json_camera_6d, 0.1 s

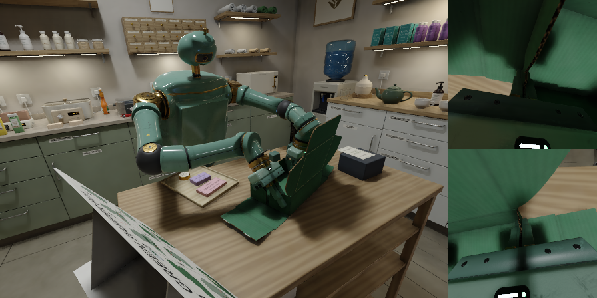R 180 162 634, 50 85 -15, -70 31 -64, 2. L 278 93 840, -7 86 50, -71 31 -63, 2. Camera 444, -5 -92 -38
{"right": {"position": [0.180, 0.162, 0.634], "rotation": [0.501, -0.426, -0.753, -0.703, 0.307, -0.641], "gripper": 0.002}, "left": {"position": [0.278, 0.093, 0.840], "rotation": [0.696, 0.405, -0.592, -0.714, 0.307, -0.629], "gripper": 0.002}}

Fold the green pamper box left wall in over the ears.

{"right": {"position": [0.177, 0.169, 0.637], "rotation": [0.479, -0.470, -0.741, -0.712, 0.286, -0.642], "gripper": 0.000}, "left": {"position": [0.278, 0.093, 0.841], "rotation": [0.694, 0.417, -0.587, -0.716, 0.311, -0.625], "gripper": 0.000}}
